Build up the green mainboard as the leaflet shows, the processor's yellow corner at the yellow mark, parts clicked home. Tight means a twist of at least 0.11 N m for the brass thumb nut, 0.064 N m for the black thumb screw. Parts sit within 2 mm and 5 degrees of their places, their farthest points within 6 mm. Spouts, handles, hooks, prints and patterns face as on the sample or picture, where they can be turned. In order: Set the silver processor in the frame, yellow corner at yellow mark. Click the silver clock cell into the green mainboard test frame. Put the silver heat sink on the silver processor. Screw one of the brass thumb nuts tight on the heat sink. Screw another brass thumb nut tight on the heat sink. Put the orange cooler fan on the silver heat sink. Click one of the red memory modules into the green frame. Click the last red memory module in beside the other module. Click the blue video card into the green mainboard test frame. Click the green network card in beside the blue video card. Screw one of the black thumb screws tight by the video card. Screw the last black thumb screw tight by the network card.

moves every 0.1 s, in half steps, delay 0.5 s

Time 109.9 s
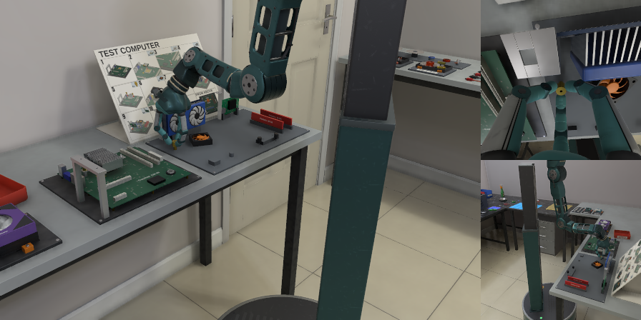C525 R454638571500600500598500519015t500484653i514508653m486508653e514579524

R500496500i487492492
R500492500
R500488500m513492493
R500486500
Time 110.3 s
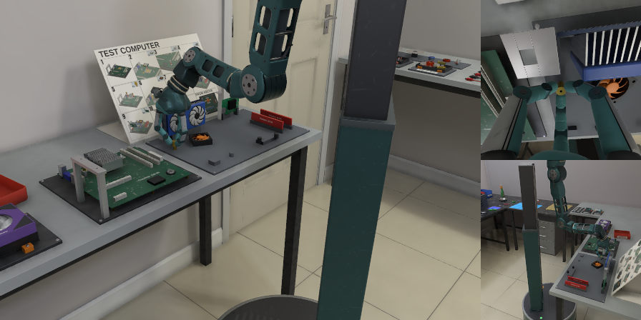C525 R454638571500600500598500519012t500485652i513508653m487507653e514579524

R500486500
R500488500
R500492500
hold
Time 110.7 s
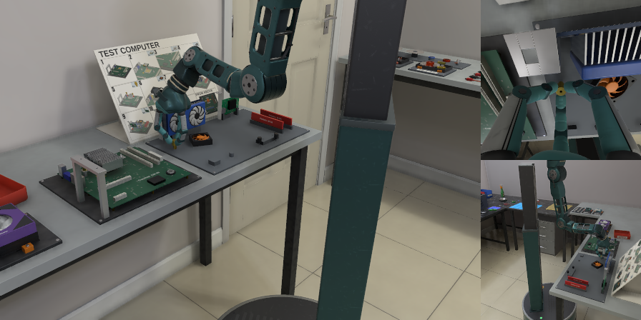C525 R454637571500600500598500519012t500486652i513507652m488507652e514579524

hold
R491490492500490500500
R479480478500478500500
R462478464500462500500
